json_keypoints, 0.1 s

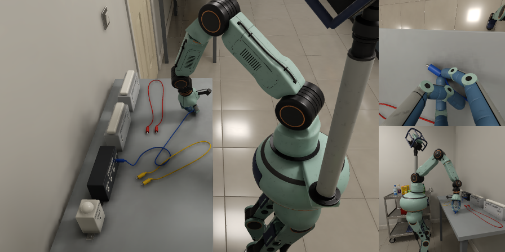R 351 -349 22, -17 -33 -93, 41 83 -37, 15, tips 0 28 103, 9 2 146, -9 3 147. Base. Camera 272 828 982, 6 -74 -67, -100 -5 -4
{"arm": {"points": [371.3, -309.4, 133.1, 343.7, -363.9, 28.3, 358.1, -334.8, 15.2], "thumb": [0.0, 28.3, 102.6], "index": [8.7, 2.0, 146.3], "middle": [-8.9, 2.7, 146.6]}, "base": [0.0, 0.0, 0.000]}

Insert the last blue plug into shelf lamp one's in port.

{"arm": {"points": [372.2, -309.9, 168.1, 346.4, -357.5, 60.5, 355.1, -341.1, 53.0], "thumb": [0.0, 28.4, 102.5], "index": [-3.8, 2.1, 140.8], "middle": [1.8, 1.6, 141.8]}}
